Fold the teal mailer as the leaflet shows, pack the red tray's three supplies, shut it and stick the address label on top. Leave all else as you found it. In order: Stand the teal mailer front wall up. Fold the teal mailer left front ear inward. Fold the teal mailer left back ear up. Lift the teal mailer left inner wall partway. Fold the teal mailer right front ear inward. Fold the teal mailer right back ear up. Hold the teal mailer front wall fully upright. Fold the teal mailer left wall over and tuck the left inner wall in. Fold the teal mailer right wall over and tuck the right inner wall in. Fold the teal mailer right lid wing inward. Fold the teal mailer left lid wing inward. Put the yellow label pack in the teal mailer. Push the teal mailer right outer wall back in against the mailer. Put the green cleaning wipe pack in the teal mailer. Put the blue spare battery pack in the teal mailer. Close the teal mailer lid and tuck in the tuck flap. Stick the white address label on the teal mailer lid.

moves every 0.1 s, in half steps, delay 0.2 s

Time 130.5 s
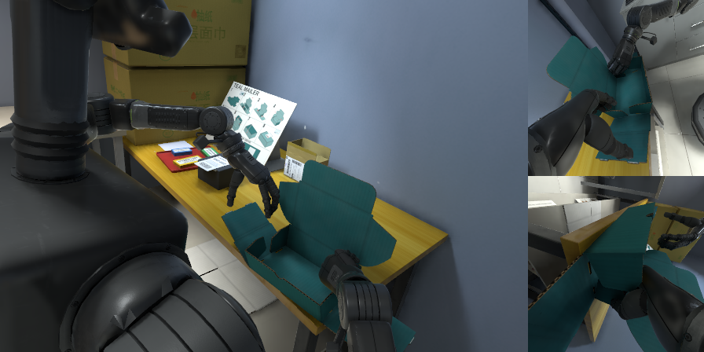C526 R560624390564549559430504572000t512542622i520555626m504553626r488551622l472549609e545620272 L502604422501600494406503534088t515505625i521401626m504402625r488401621l473403606e403562447

L538488448500462512500
L538490448500462512500
L538492448502460511500
L536496449502460511500
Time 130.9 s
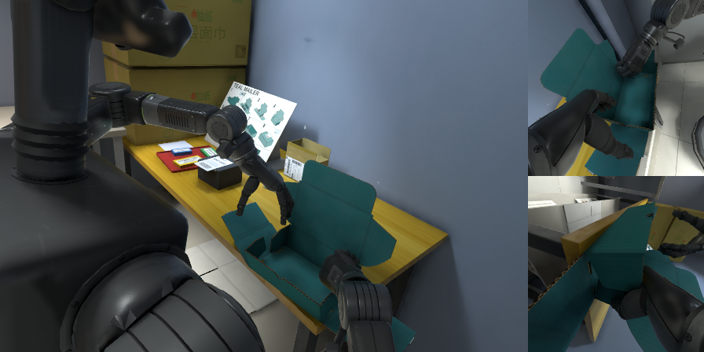C526 R560624390564549559430504572000t512542622i520555626m502553625r488551622l472549609e545620272 L509602411495600493400496507088t515505625i521401626m504402625r488401621l473403606e415555447

L535502450500462512500
L534508453500460512500
L532512454501462509500
L531514455501462509500e576484464
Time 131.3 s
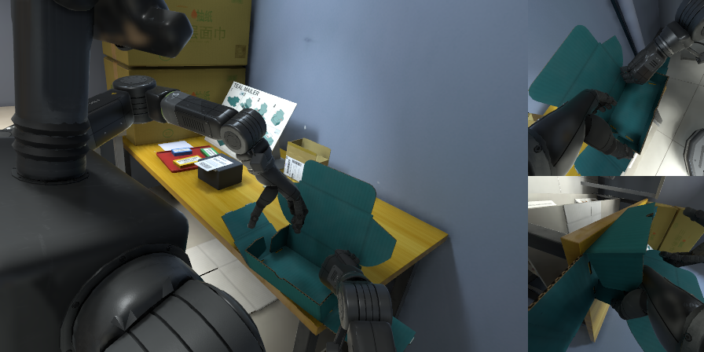C526 R560624390564549559430504572000t511542622i520555626m502553625r488551622l472549609e545620272 L517602401489599492403487479088t515505625i521401626m504402625r488401621l473403606e432550443

L531516455500462512500e576486459
L531518455500462512500e576492455
L525526461501468509500e563504461
L516540476501478506500e544514472
